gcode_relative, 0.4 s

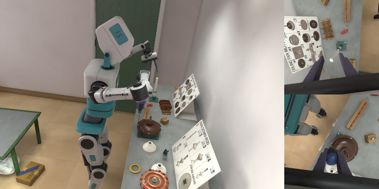R 328 -80 213, 0 0 -100, 95 30 0, 29. L 424 353 319, 39 11 -91, -92 2 -39, 55. Base. Camera 268 -1362 1024, 4 88 -48, 99 1 11

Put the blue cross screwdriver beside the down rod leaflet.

T1 G91 G1 X-0.5 Y11.2 Z23.6 A-0.6 B5.0 C30.4 S0.0
